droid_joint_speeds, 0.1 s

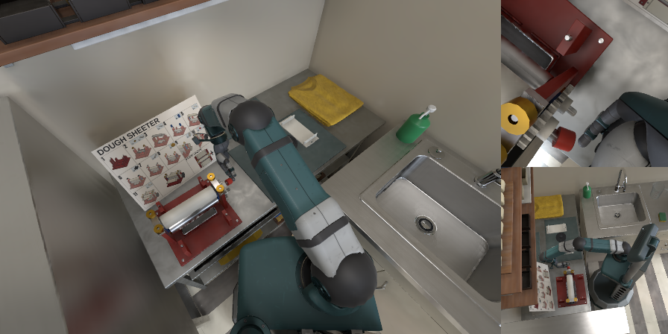R joints -33 65 68 87 -1, 416 245 137, -82 -53 -22, 18 13 -97, 19, tips 15 23 124, 15 71 126, 6 43 74. Torso joints 769. Base. Camera 9 174 856, 53 1 -85, 1 -100 0

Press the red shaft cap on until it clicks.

[0.01, -0.14, 0.11, 0.01, -0.07, 0.80, 0.000, 0.000, 0.000, 0.000, 0.000, 0.000, 0.000, 0.000, 0.000, -0.001, 0.000, 0.000, 0.00]
